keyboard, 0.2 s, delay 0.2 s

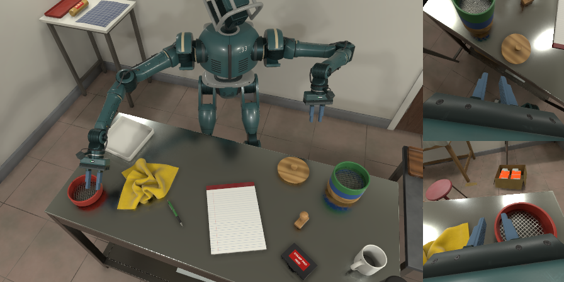R -543 1074 643, -13 64 -75, -99 0 17, 34. L 406 979 896, 0 91 -41, -100 0 0, 26. Base. Camera 1162, -4 78 63, 100 5 0

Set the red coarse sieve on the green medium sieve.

R> d1 f18
